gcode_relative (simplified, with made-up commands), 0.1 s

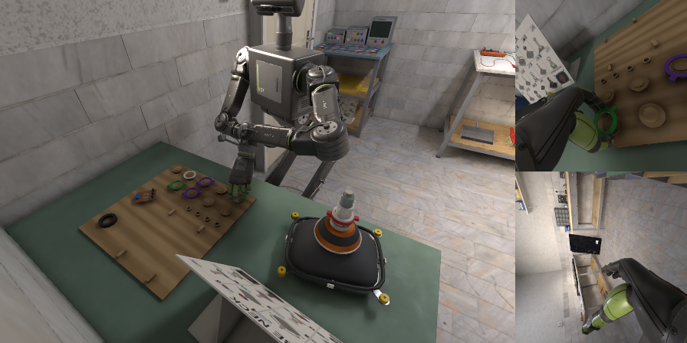R 15 257 173, -93 11 34, -12 80 -59, 96, tips 15 -12 123, 21 106 124, 4 106 125, -13 107 122, -28 104 102. L 426 218 47, 2 0 -100, -82 -57 -2, 51, tips 15 -13 124, 23 -79 126, 6 -79 125, -10 -40 59, -21 -40 54. Base. Camera 753 774 650, -47 -63 -62, -79 62 -3

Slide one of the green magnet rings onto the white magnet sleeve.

T2 G91 G1 X3.2 Y22.4 Z15.1 A0.2 B0.3 C-1.0 S35.3
